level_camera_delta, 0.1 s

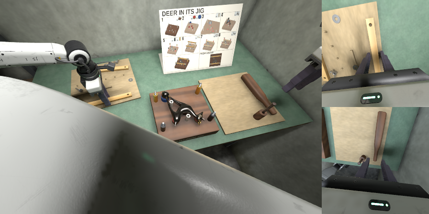R 506 378 314, 0 100 0, 98 0 22, 44. L -263 516 350, 0 100 0, 32 0 -95, 38. Base. Head 25 59. Camera 541, 0 86 51, 100 0 0

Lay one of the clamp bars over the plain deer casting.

R500500500 L500499501500500500462 B500500500
